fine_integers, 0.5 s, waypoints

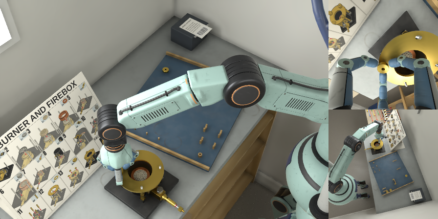R 469 465 97, 0 0 -100, -97 -26 0, 27, tips 0 -22 132, 19 11 132, -19 11 133. Base. Camera -48 901 1229, 39 -49 -78, -79 -61 0
46887,46538,9690,-24940,19080,7,2720,0,-2157,13235,1876,1072,13219,-1884,1062,13256,0,0,0

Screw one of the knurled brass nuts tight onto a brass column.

46861,46562,9689,-27521,15141,13,578,0,-1537,13036,1194,699,12952,-1160,688,12911,5,-2,0
